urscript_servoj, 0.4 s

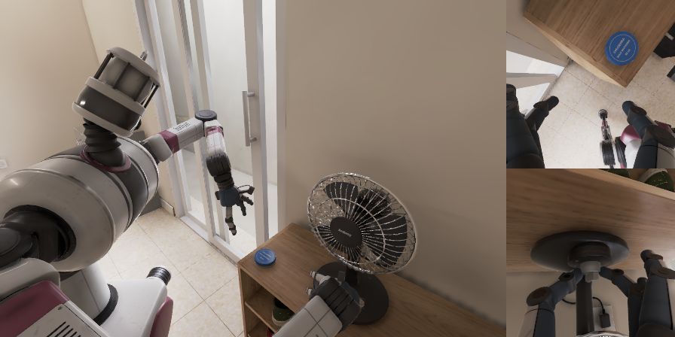R joints 107 31 98 74 -83 -41 -121, 821 -45 56, 32 65 -69, -89 46 2, 23, tips 0 -20 144, 23 80 144, 0 20 146, -23 80 144. L joints 149 62 59 143 -107 -70 157, 528 227 108, 23 -5 -97, -25 -97 -1, 98, tips 0 58 145, 23 -103 129, 0 -57 147, -23 -101 131. Torso joints 13. Camera 623 -503 629, -4 92 -39, 100 2 -5
servoj([1.8754, 0.5330, 1.7175, 1.2915, -1.4514, -0.7144, -2.1083]) # right
rq_move(209) # right
set_thumb([0.000, -0.020, 0.144]) # right
set_index([0.023, 0.080, 0.144]) # right
set_middle([0.000, 0.020, 0.146]) # right
set_ring([-0.023, 0.080, 0.144]) # right
servoj([2.6082, 1.0823, 1.0258, 2.4875, -1.8612, -1.2146, 2.7485]) # left
rq_move(58) # left
set_thumb([0.000, 0.058, 0.145]) # left
set_index([0.023, -0.103, 0.129]) # left
set_middle([0.000, -0.057, 0.147]) # left
set_ring([-0.023, -0.101, 0.131]) # left
set_torso([0.013])

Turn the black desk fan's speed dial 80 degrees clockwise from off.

servoj([1.9151, 0.5725, 1.6037, 1.4877, -1.9627, -0.6061, -1.3557]) # right
rq_move(239) # right
set_thumb([0.000, 0.007, 0.131]) # right
set_index([0.023, 0.078, 0.145]) # right
set_middle([0.000, -0.020, 0.123]) # right
set_ring([-0.023, 0.078, 0.145]) # right
servoj([2.6080, 1.0807, 1.0261, 2.4869, -1.8610, -1.2148, 2.7493]) # left
rq_move(56) # left
set_thumb([0.000, 0.060, 0.144]) # left
set_ring([-0.023, -0.103, 0.129]) # left
